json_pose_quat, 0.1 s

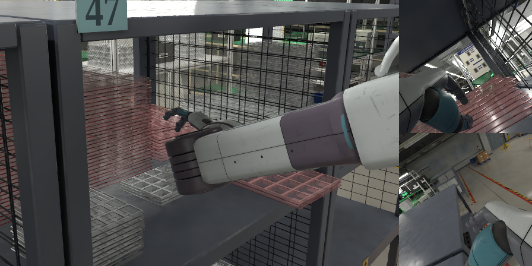R 440 -339 1434, 80 -29 -52, -40 -91 -9, 119, tips 21 -14 152, 30 130 154, 6 130 155. L 930 -231 903, 77 -1 -64, -64 0 -77, 50, tips 24 -53 153, 29 -98 155, 6 -147 152. Camera -20 819 1363, 61 -73 -30, -76 -65 2
{"right": {"position": [0.440, -0.339, 1.434], "rotation": [0.060, 0.849, -0.198, 0.485], "gripper": 0.119, "thumb": [0.021, -0.014, 0.152], "index": [0.030, 0.130, 0.154], "middle": [0.006, 0.130, 0.155]}, "left": {"position": [0.930, -0.231, 0.903], "rotation": [0.295, -0.637, 0.645, -0.302], "gripper": 0.050, "thumb": [0.024, -0.053, 0.153], "index": [0.029, -0.098, 0.155], "middle": [0.006, -0.147, 0.152]}}

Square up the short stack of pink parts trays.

{"right": {"position": [0.441, -0.339, 1.434]}, "left": {"position": [0.927, -0.231, 0.899], "rotation": [0.300, -0.635, 0.643, -0.305], "gripper": 0.035, "thumb": [0.024, -0.053, 0.152], "index": [0.029, -0.090, 0.154]}}
